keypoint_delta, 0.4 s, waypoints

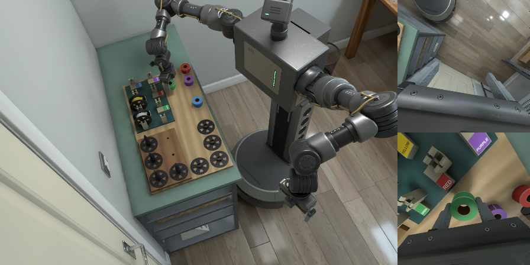R -327 1415 1214, -1 100 0, 25 0 97, 54. L 192 1135 399, 0 100 0, 61 0 -79, 110. Base. Camera 1500, -10 84 53, 99 12 0

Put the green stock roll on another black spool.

R515474351533499503472499497 L500500500 B500500500
